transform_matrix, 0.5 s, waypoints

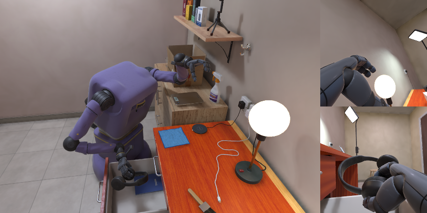R 499 -406 258, 83 -10 -54, 21 -86 47, 26, tips 17 19 105, 26 60 106, 7 60 106. L 724 -65 823, 66 -53 -54, -66 -7 -75, 70, tips 17 3 106, 26 -83 107, 7 -83 107. Camera 1053 -959 1224, -45 71 -54, 84 54 1
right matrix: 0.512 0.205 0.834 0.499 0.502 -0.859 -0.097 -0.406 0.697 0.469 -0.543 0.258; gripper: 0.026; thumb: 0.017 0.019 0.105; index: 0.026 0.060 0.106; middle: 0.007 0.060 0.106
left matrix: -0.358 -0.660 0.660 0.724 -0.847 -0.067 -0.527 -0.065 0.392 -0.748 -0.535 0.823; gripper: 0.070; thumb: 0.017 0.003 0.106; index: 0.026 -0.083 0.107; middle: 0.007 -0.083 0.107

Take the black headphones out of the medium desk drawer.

right matrix: 0.308 0.021 0.951 0.558 0.632 -0.752 -0.188 -0.331 0.712 0.659 -0.245 0.420; gripper: 0.011; thumb: 0.020 0.047 0.096; index: 0.026 0.040 0.098; middle: 0.007 0.048 0.102
left matrix: -0.361 -0.655 0.664 0.725 -0.852 -0.059 -0.520 -0.064 0.380 -0.754 -0.537 0.822; thumb: 0.017 0.002 0.105; middle: 0.007 -0.084 0.107
